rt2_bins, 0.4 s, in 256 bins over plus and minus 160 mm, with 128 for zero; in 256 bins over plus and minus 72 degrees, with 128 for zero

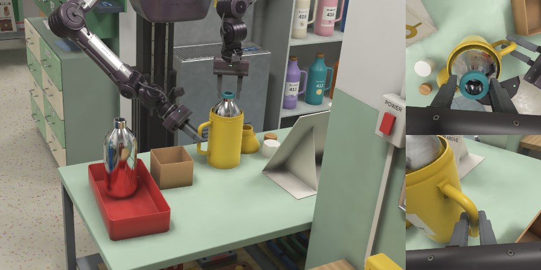R 498 -79 113, 61 58 -54, 69 -72 0, 14. L 492 20 250, 0 0 -100, -45 -89 0, 50. Base. Camera 1995 -845 924, -80 42 -43, 44 90 5

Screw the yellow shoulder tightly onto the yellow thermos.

0 128 128 128 128 128 128 254 128 128 132 128 128 128 112 128 128 128
